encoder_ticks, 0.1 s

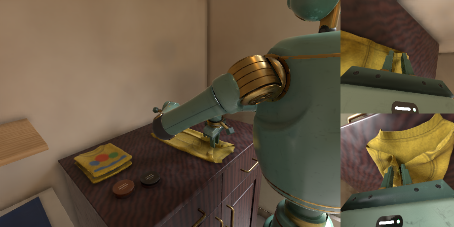R joints 59 -20 -86 74 87 -133 112, 352 147 31, 25 -16 -95, -38 89 -25, 22. L joints 51 38 -57 76 52 -50 -95, 655 266 28, 70 -14 -70, 35 -80 50, 22. Torso joints 401. Base. Camera -337 598 487, 89 -31 -35, -35 -93 -6
2718,1821,1074,2890,3040,537,3326,22,2631,2478,1402,2912,2634,1475,969,22,401,0,0,2048

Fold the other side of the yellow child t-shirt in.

2717,1820,1077,2892,3037,542,3324,22,2633,2482,1401,2916,2636,1466,970,22,401,0,0,2048
